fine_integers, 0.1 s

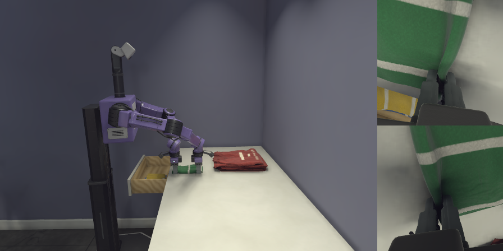R 516 -28 817, 3 20 -98, 14 97 20, 10. L 365 -4 817, 3 20 -98, -14 -97 -20, 11. Base. Camera 282 -1547 1456, 11 97 -21, 99 -12 -3
51562,-2766,81699,2202,31042,3097,981,36463,-386,81717,-29318,2162,-182,1065,0,0,0

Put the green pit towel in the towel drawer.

51677,-2362,83421,2211,31147,2411,575,36567,-8,83462,-29725,2196,-155,783,4,0,-1
